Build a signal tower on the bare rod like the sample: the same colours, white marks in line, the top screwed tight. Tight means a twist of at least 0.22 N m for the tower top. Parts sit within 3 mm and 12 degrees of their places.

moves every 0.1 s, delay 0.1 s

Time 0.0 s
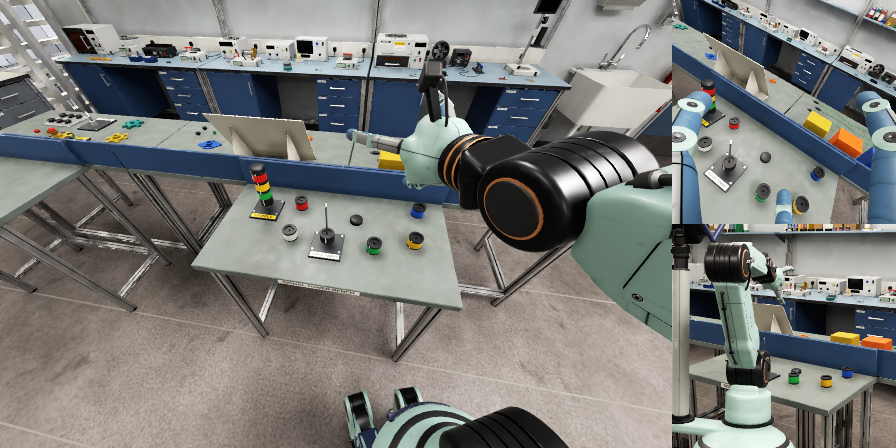C547 R526547341477531592597519518142t500418647i571541647m429541647e562515201

hold
B501502500
B504506500
B507512500
B511519500
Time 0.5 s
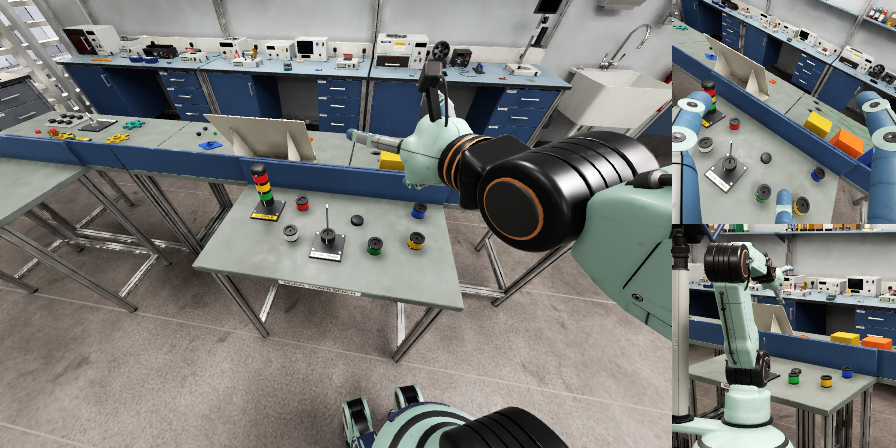C547 R526547341477531592596519518142t500418647i571541647m429541647e563515201

B514525500
B516529500
B518532500
B519534500
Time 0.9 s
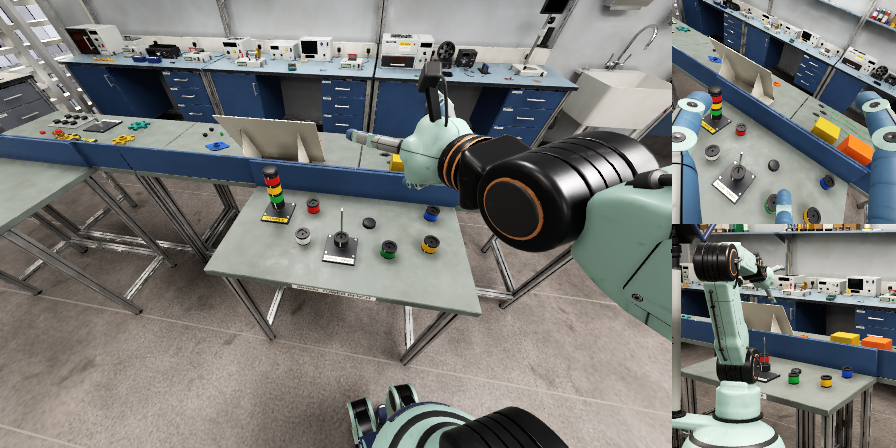C547 R526547341477531592596519518142t500418647i571541647m429541647e564515200

B520535500
B520535500
B519533500
B518530500
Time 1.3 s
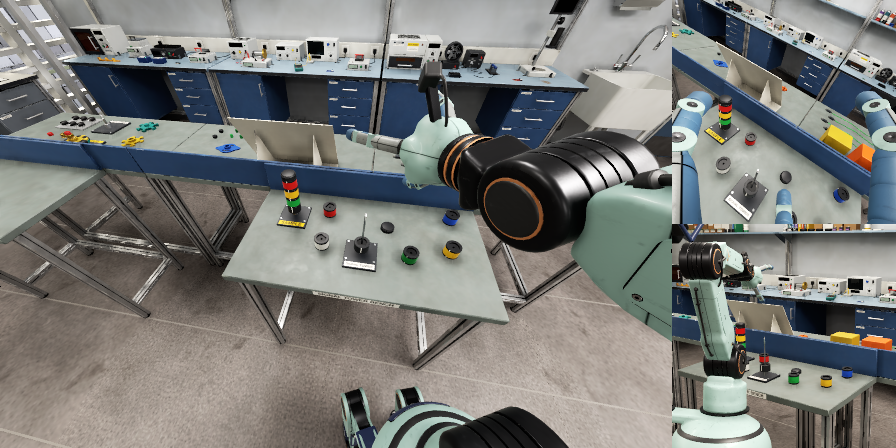C547 R526547341477531592597519518142t500418647i571541647m429541647e563515201

B516527500
B512522501
B509516500
B506510500
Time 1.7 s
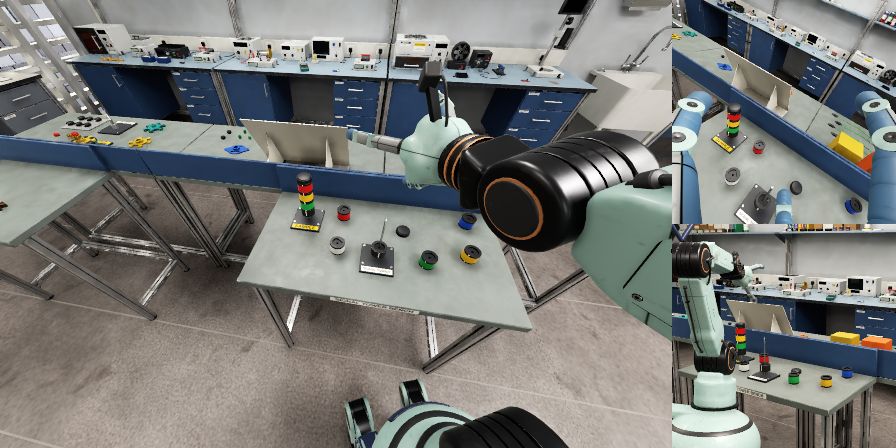C547 R526547341477531592597519518142t500418647i571541647m429541647e563515201

B503505500
hold
hold
R502500500500500498500t500504500i496498500m504498500
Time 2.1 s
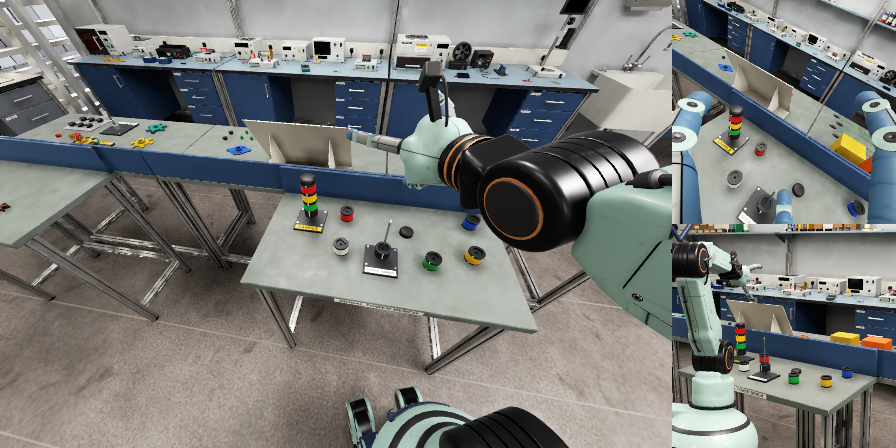C547 R526547341477531592597519518142t500418647i571541647m429541647e562515201

R504500501499501495500t500512500i490494500m510494500
R509500502497503490500i490494500m510494500
R514499502496505484500t500509499i491495499m509495499
R519498503495506480500t500506500i491495500m509495500
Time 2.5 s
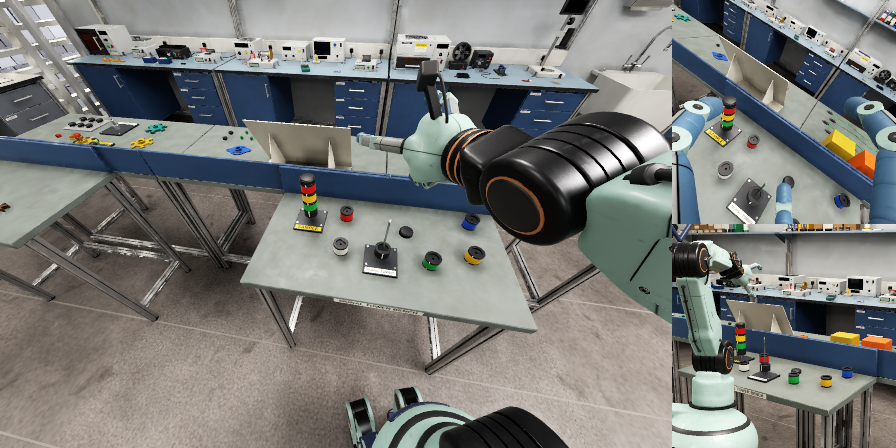C547 R530547342485537592599505514121t500431647i559534647m441534647e564515202

R521498504493505478500t500506500i490495500m510495500
R520499504491504479500t500506500i490494500m510494500
R520500504490503479500t500507500i490494500m510494500
R521506504489503480500t500507500i490494500m510494500
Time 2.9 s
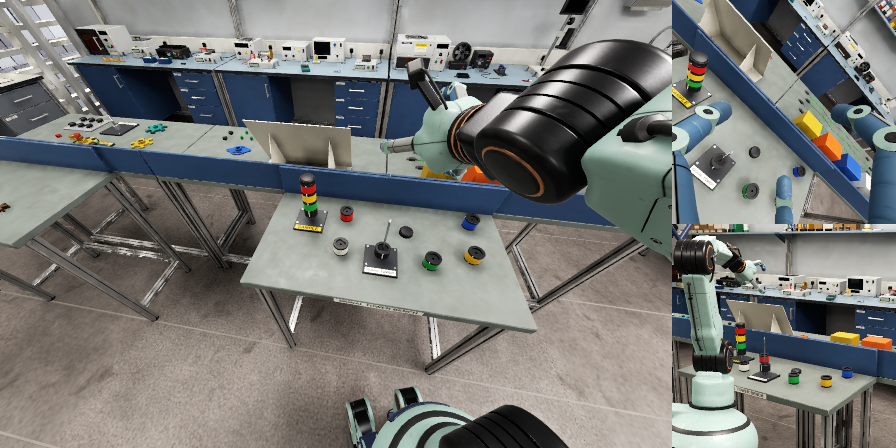C547 R539547343504550587596475510098t500439647i547527647m453527647e564513207

R521514505488502482500t500508500i490494500m510494500
R520529505487501483500t500508500i491495500m509495500
R520542505487501483500t500509500i496497500m504497500
R521551505486500484500t500509500i497498500m503498500
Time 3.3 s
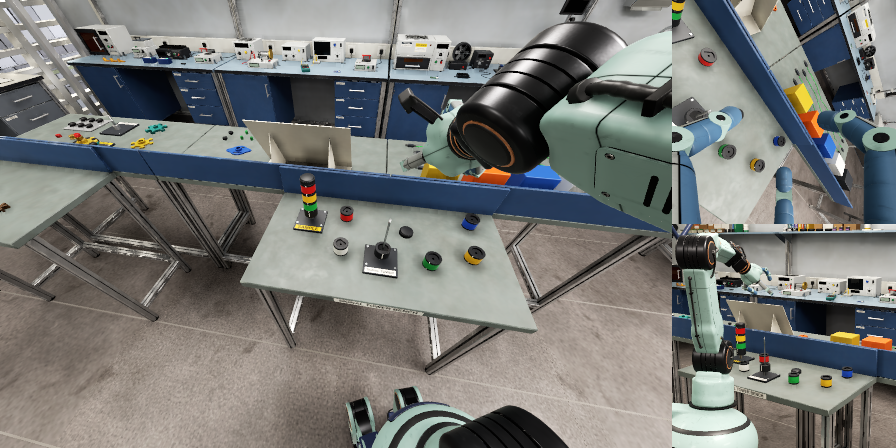C547 R550562345522563574585450516074t500451647i537521647m463521647e559510216

R521553504485499487500t500502500
R521554504485499488500t500506499i489494498m511494498
R520555505485498489500t500505500i499500500m501500500
R520555505484497491500t500505500
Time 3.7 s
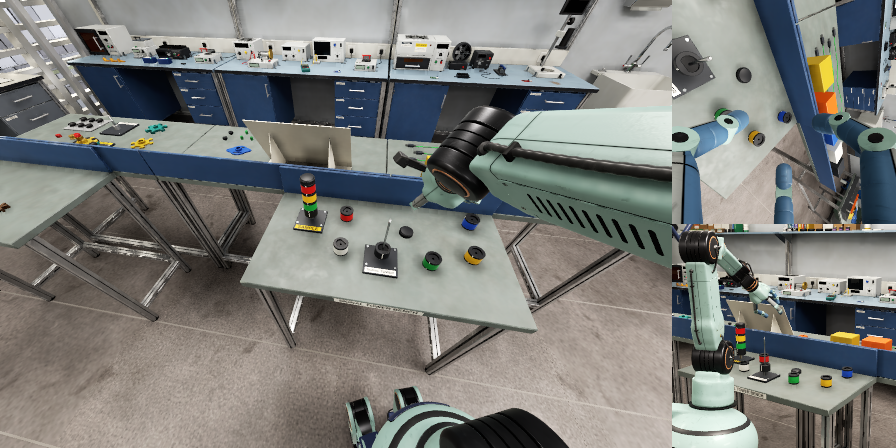C547 R558583347532572561576442529061t500457646i531518646m469518646e553507229

R521555505484497492500
R522556505484496493500t500501500
R522556505484496494500
R520555504485496496500
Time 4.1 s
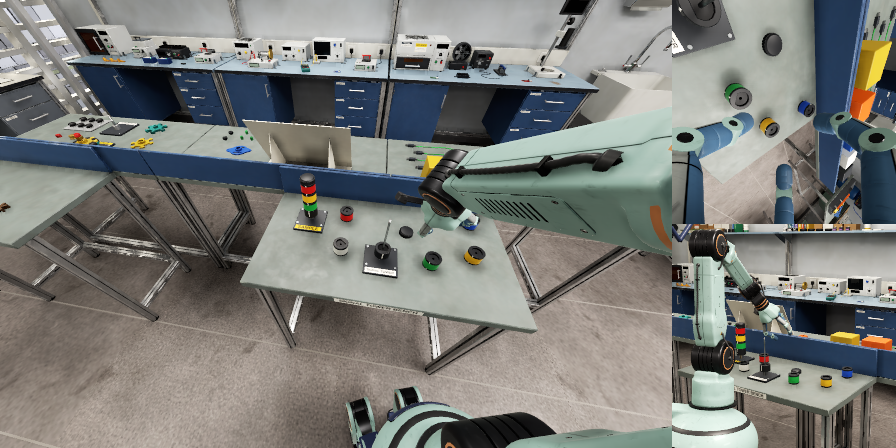C547 R567607348537582545568444547066t500459647i535520647m465520647e549507250

R518554504487496498500
R513550502491497499500
R507544501495498499500
R502530500
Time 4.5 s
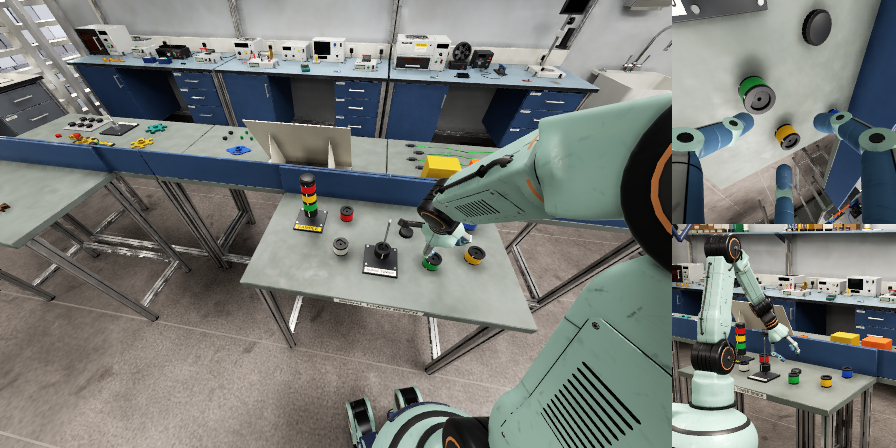C547 R573629349537586534564450558066t500459647i535520647m465520647e548511270

R500516500
hold
hold
R500500500
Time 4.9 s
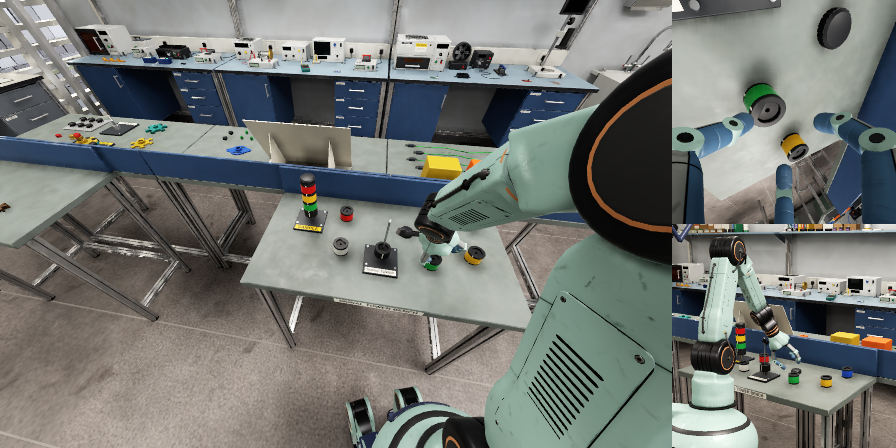C547 R573633349537586534564450558066t500459647i535520647m465520647e548512274

hold
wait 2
R500503499
R500508499
R501517499
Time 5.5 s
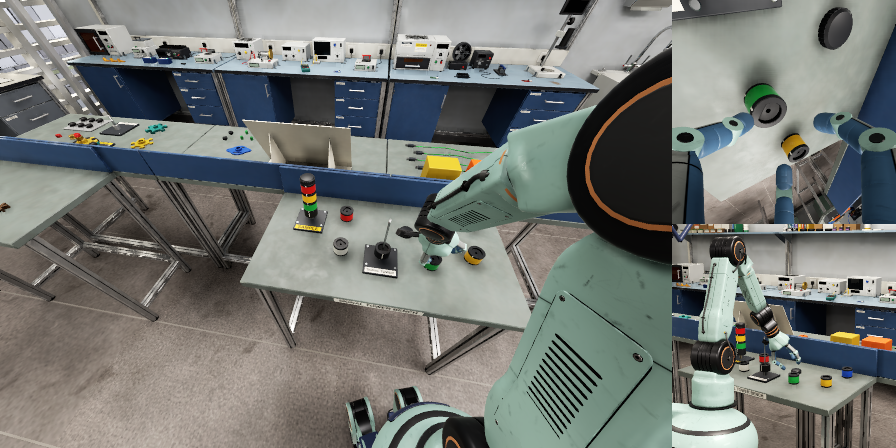C547 R573636349537586534564450558066t500459647i535520647m465520647e548513275

R502524500
R502527502
R502526502500499500500
R502521502
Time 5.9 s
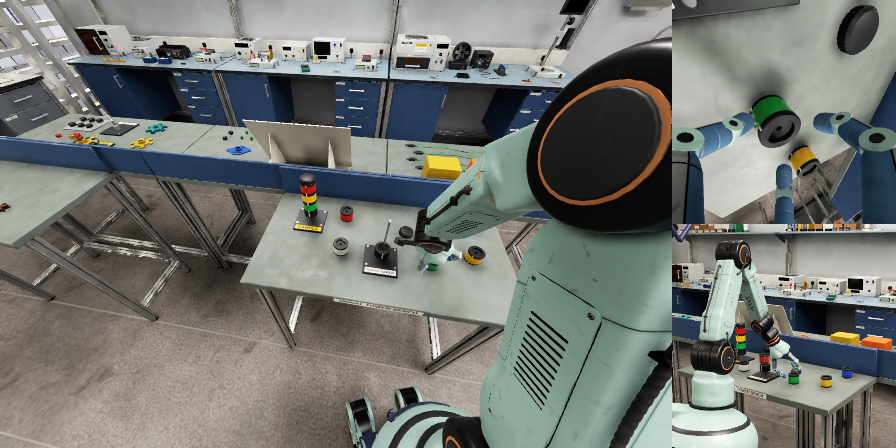C547 R574646349537587534564450559066t500459647i535520647m465520647e549517284

R501515501i499499500m501499500
R501508501t500504500i495497499m505497499
R501504500t500503500i498499500m502499500
Rt500504499i495497499m505497499
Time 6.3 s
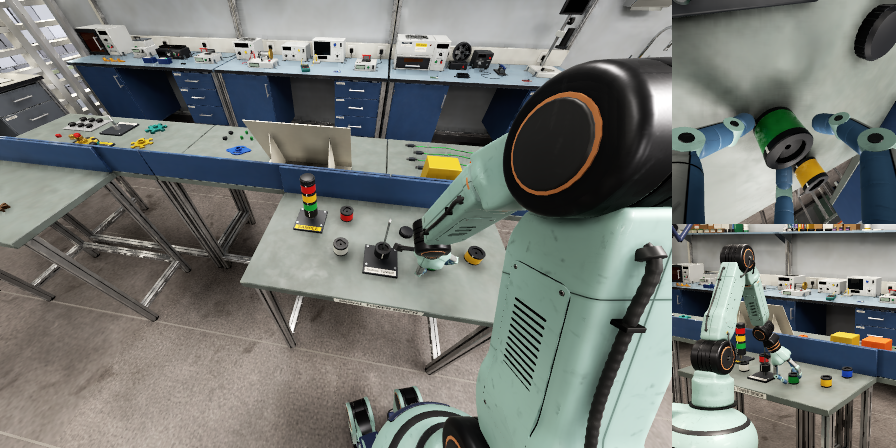C547 R574650349537587534564450559060t500461647i532519646m468519646e549520289

Rt500501500i501500500m499500500
hold
Rt500511500i491495500m509495500
Rt500506500i496498500m504498500
Rt500503499i494497499m506497499
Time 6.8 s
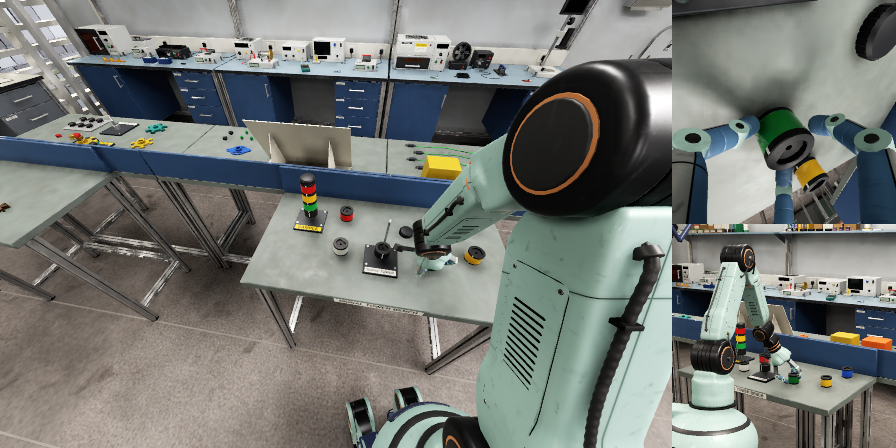C547 R574650349537587534564450559050t500468647i529517647m471517647e549520289

Rt500505498i491495497m509495497
Rt500509497i486492495m514492495
Ri487493495m513493495
hold
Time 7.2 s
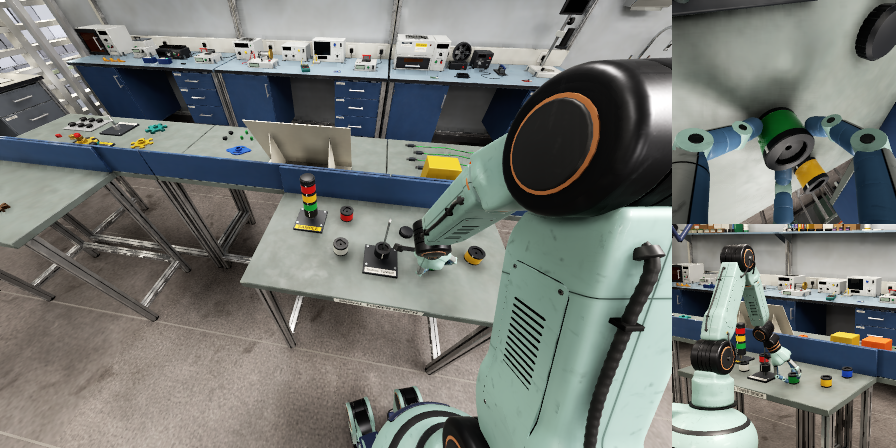C547 R574650349537587534564450559046t500469646i528515646m472514646e549520289

Ri488495496m512495496
hold
hold
R500495500
R499487500
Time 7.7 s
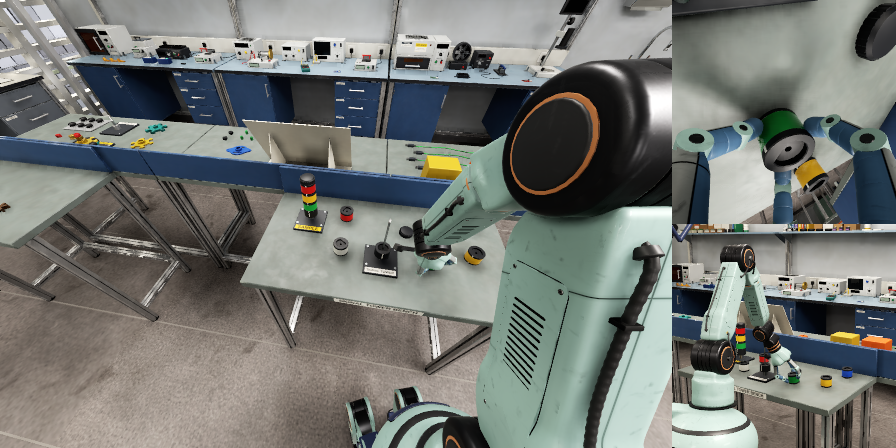C547 R574650349537587534564450559045t500469646i527514645m473514645e549519288

R499472500
R499459500
R494452500499497501500m512496496
R486450501498494501500i488496496
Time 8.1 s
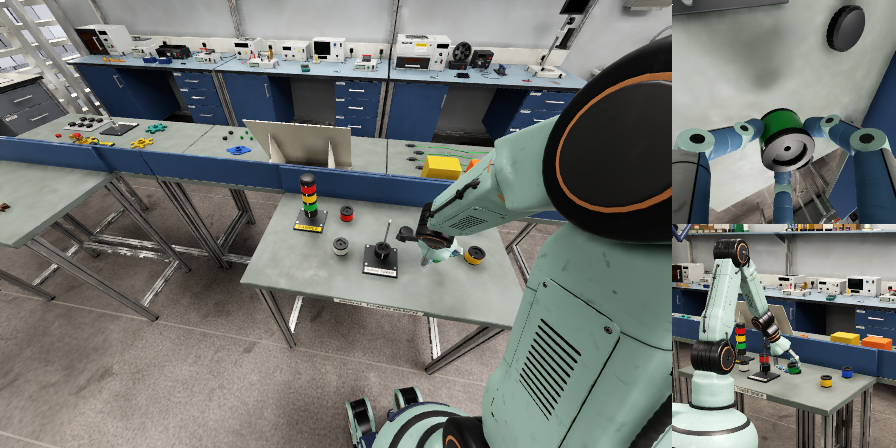C547 R572631350535587535562450561044t500470645i527514645m473514645e549512274

R475450503497488502500
R466450505497483503500
R460449506496481503500
R458451506496480502500m512496496
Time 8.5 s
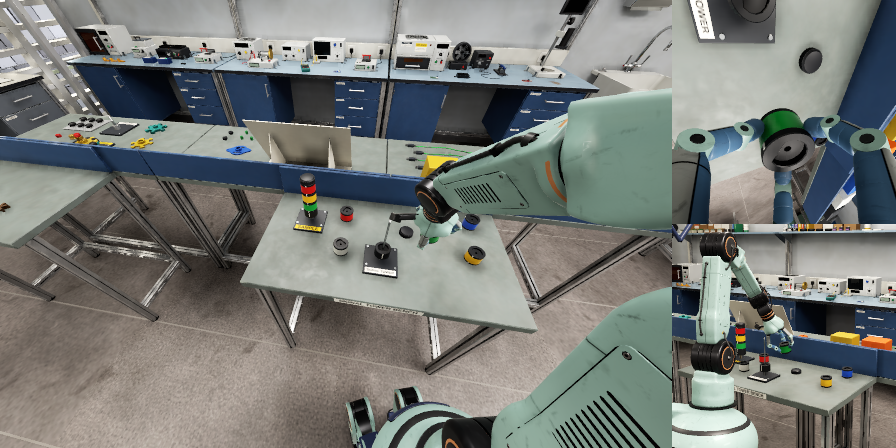C547 R560612352525589538549454574044t500470645i527514645m473514645e548508257

R457454506496479502500
R457460506496479503500
R461474506496481502500m512497496
R468487505497484501500i488496496
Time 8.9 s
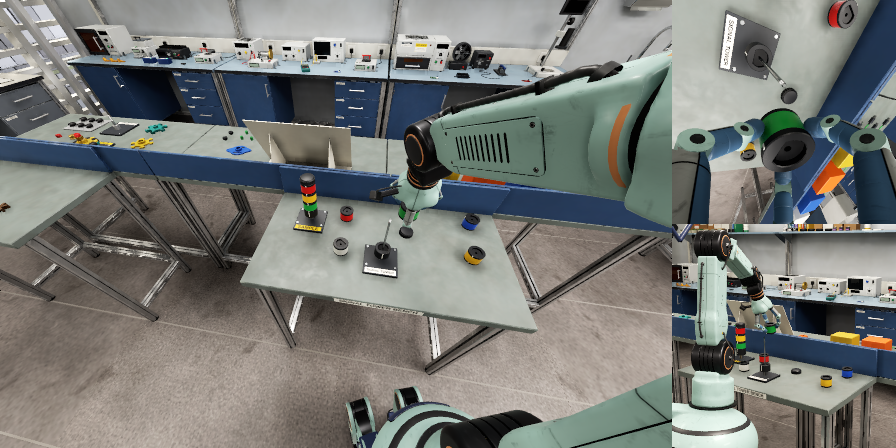C547 R542595354512592539526460588044t500470645i527514645m473514645e549507251

R479496504498489501500
R489499502499495501500
R496500501499498501500
R499500500i488497496
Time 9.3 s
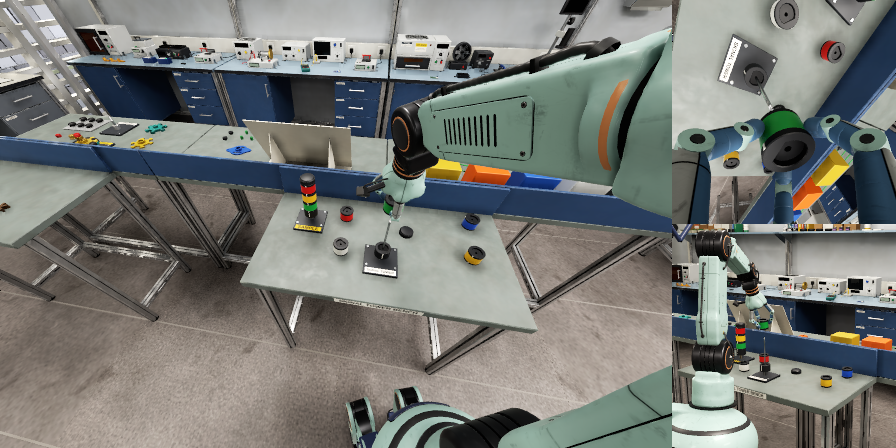C547 R535594355507592537517462591044t500471645i527514645m473515645e549507253

hold
hold
R501501501498500500500t500505498
R502503503497500501500
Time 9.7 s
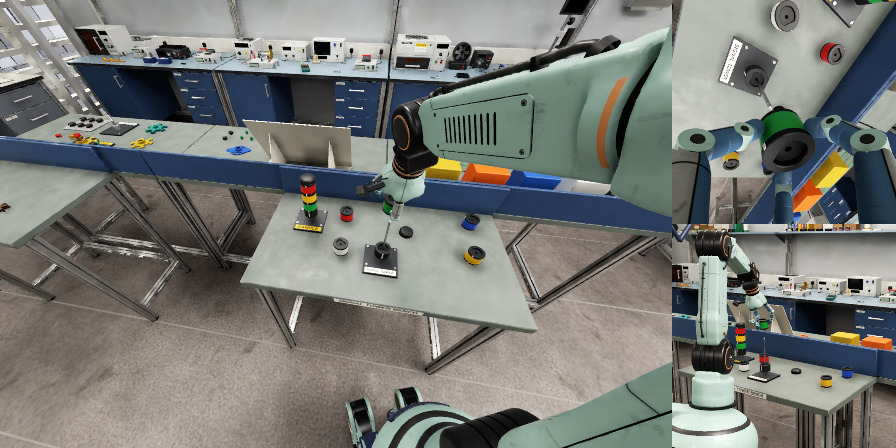C547 R536594355506593536517463591044t500471645i527515645m473515645e549507253

R503507505495501501500
R504510505495501501500
R503512503m513497496
R501512501499500500500
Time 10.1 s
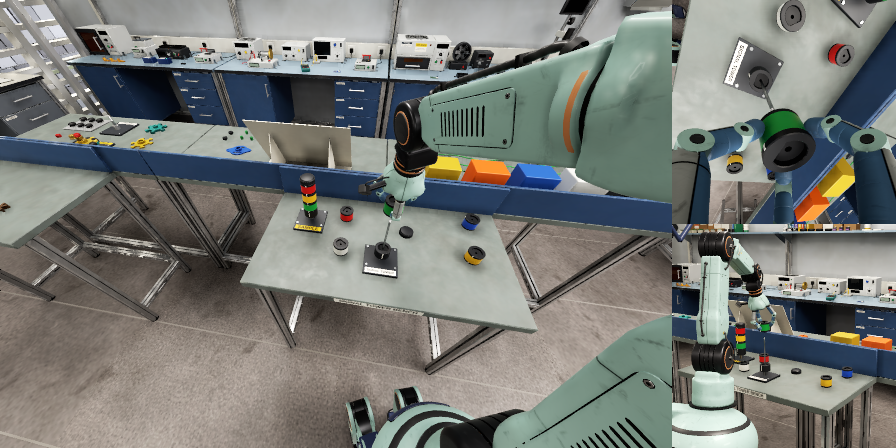C547 R537598357505595531518469593044t500471645i527515645m473515645e548508258

R500512499i487496496
R500512499
R500512500
R500514500
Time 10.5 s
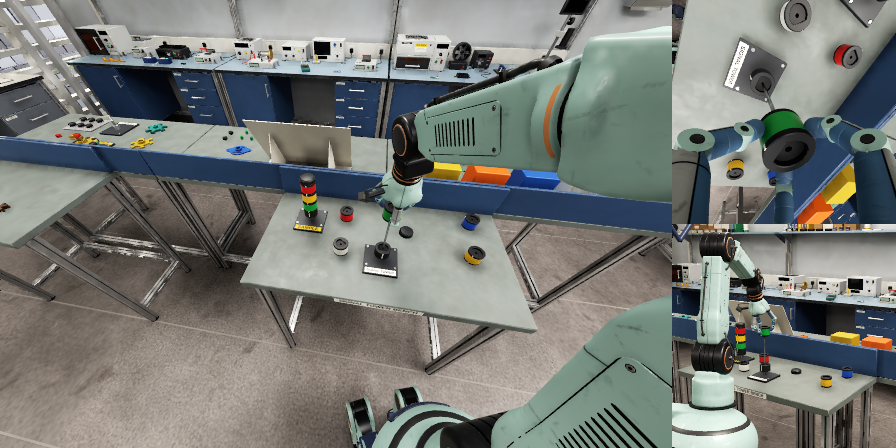C547 R537604356506595530518469593044t500471645i527515645m474515645e547508261

R500520500
R501526500500501500500i487497496
R501528501500502500500
R501529500501502500500
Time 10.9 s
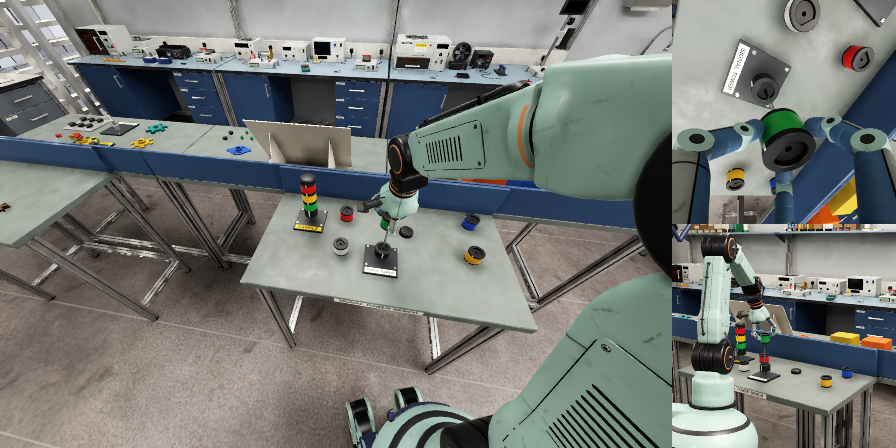C547 R537614356506595530520470593044t500471645i527515645m474515645e546510265

R501529500503502499500
R501530499504501499500i486497496
R501531499505501499500
R502529499505500499500
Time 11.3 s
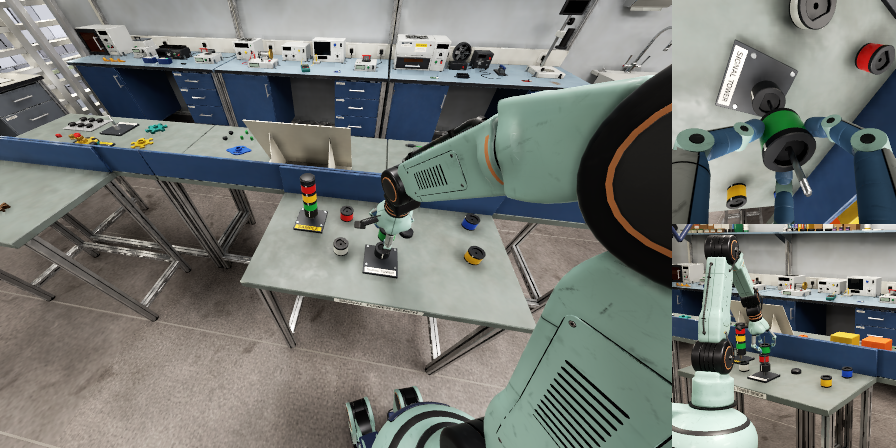C547 R537626356507594535521465591044t500471645i527515646m474515645e545511271

R502527499505500499500
R502523500504500499500t500504499
R501518500503500499500m511496496
R501513500
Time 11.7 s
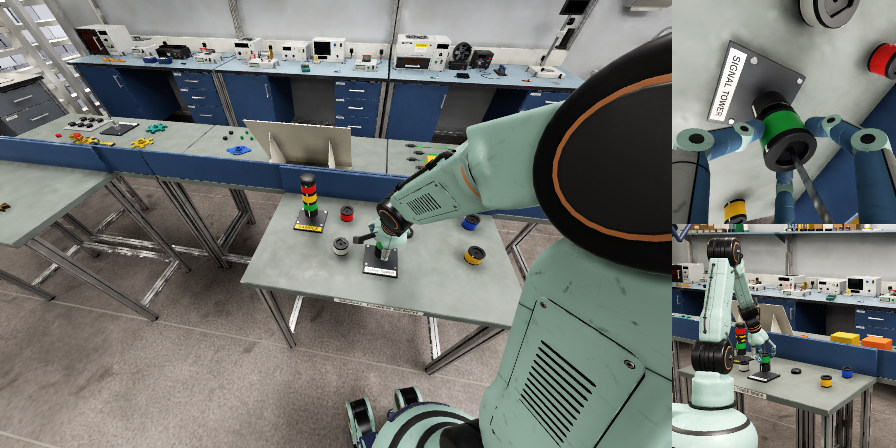C547 R537636356508592540521460589044t500471645i528515646m474516645e544514276

R502507500501498499500
R503506501500496499500
R503505502500496500500
R502502501500497500500i485494495
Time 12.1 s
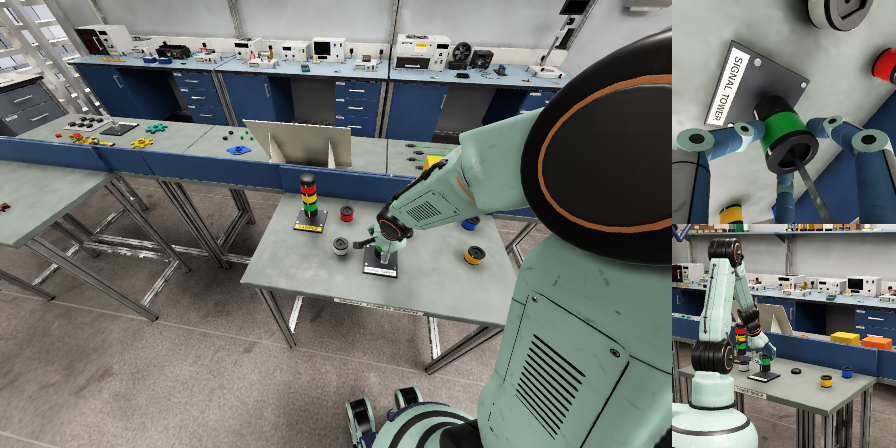C547 R537637356506591541517459590045t500472644i527517646m474516645e544514277

hold
hold
R502502501t500502500i489495497m509496498
R502501501500499500500t500501500i496498499m503499499
Rt500499500i501501500m499501500
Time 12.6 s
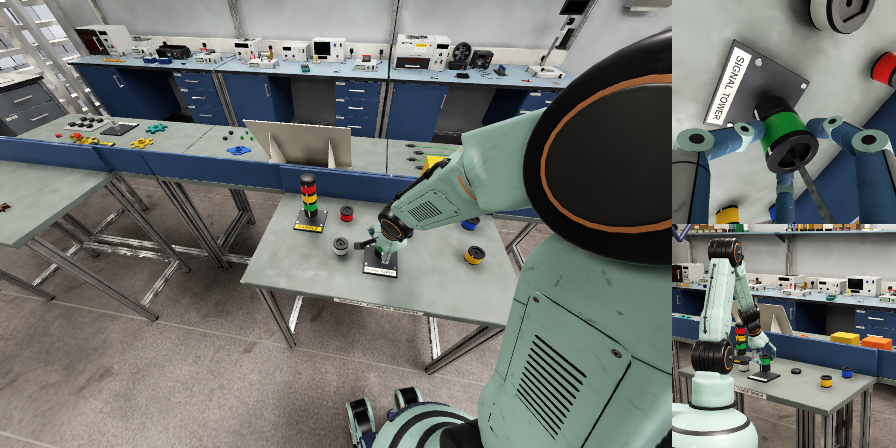C547 R537637356506591541515459590045t500472644i528517646m474516645e544514277

R502501501t500497500i502502500m497502500
Rt500495500i504502500m496502500
R501499501t500490501i506503500m493503501
R500494501500501500500t500491502
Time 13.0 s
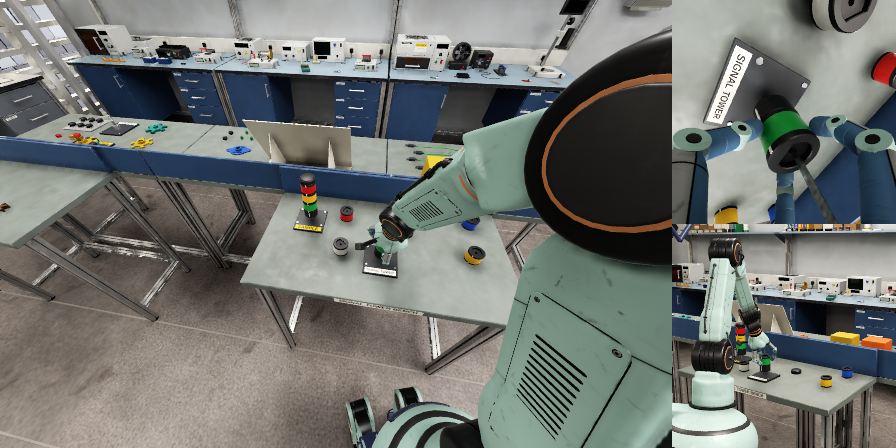C547 R537638356506591541515459590056t500465645i532520646m470519645e544514277

R500487501i503501500m495502501
R499472500
R499458499
R500450499
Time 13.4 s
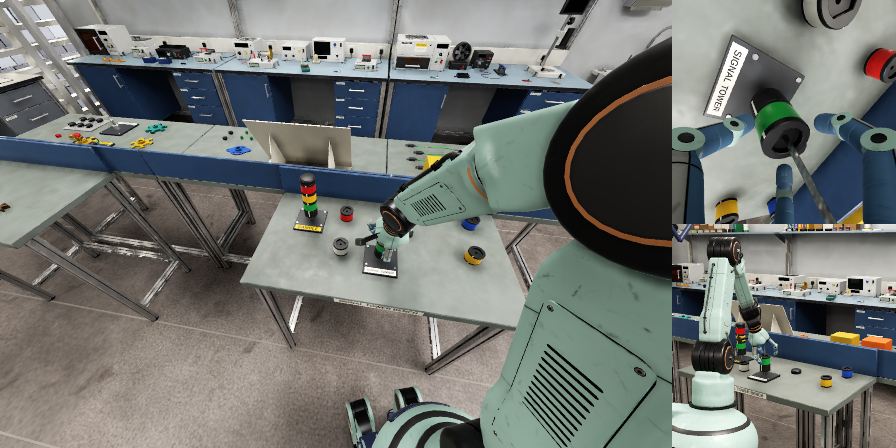C547 R537626356506591541515458590065t500460646i535521646m465521646e546510268

R503450499
R513453499500499500500
R525461499
R539474498501500500500
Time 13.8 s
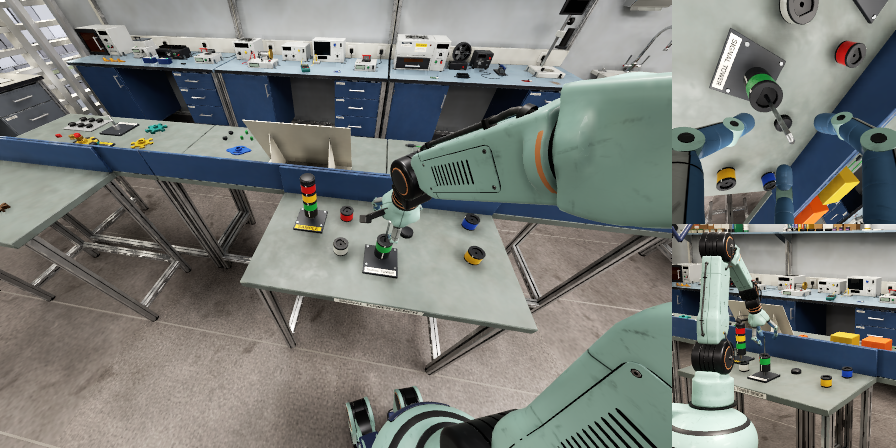C547 R543606355506591541515458590065t500460646i535521646m465521646e548507255

R548488498502500499500
R553496497503499499500
R553499497
R553501497502500499500
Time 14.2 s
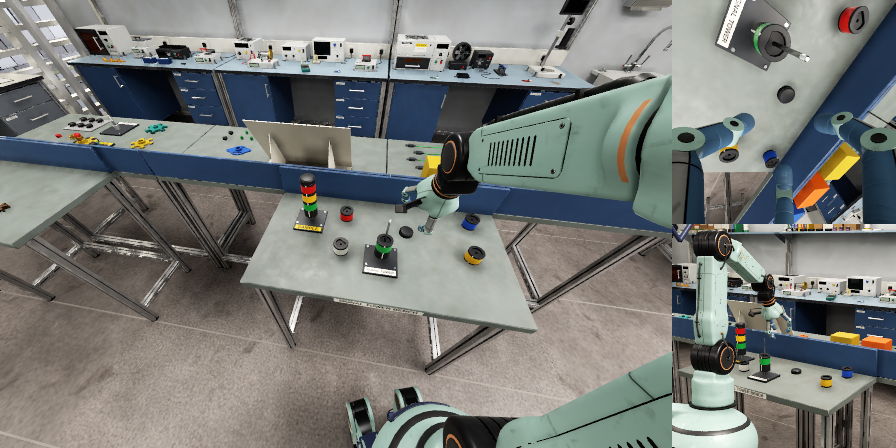C547 R561603354505590544514455588065t500460646i535521646m465521646e548507251

R553506498502499498500
R553517498503499498500
R554529497
R553540497502500499500
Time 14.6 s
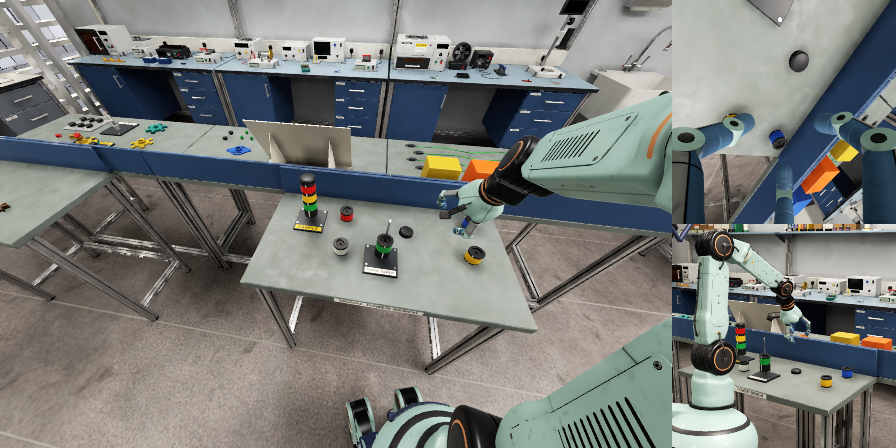C547 R584607353506588547513453587065t500460646i535521646m465521646e550508259

R553548498503499499500
R549549498503499498500
R542543497502500498500
R527529497
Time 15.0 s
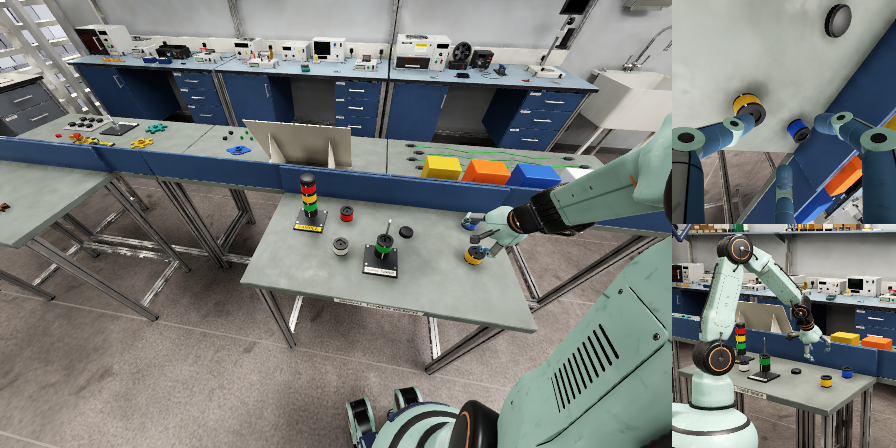C547 R607629352506586550512450586065t500460646i535521646m465521646e563514275

R514515499501500499500
R505506500
hold
hold
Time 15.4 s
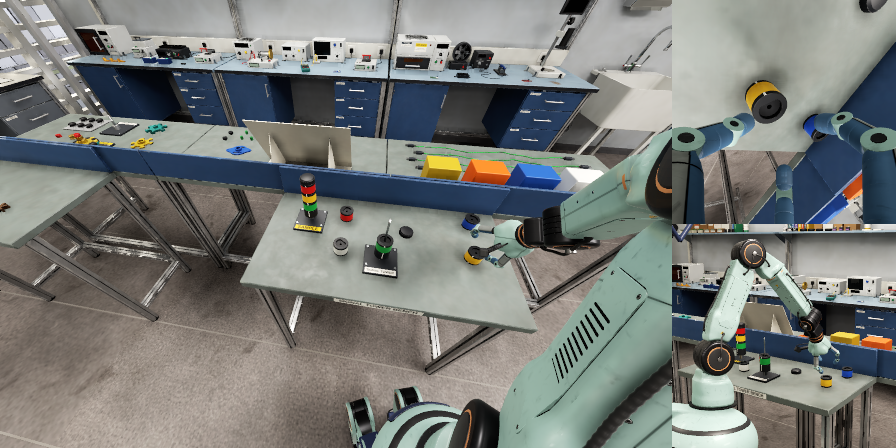C547 R612633352507586551511449585065t500460646i535521646m465521646e567515278

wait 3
R499500500
hold
R499500500
hold
hold
R500503501
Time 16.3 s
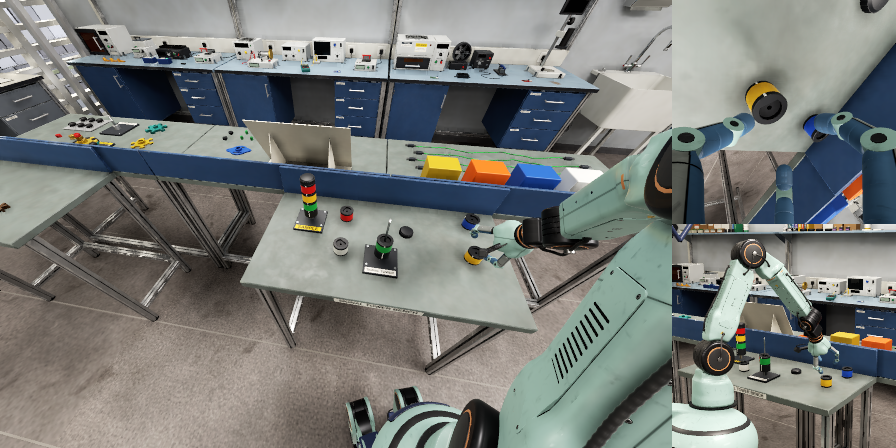C547 R611633352507586551511449585065t500460646i535521646m465521646e567515278

R500508501
R500518502
R500526503
R501529504
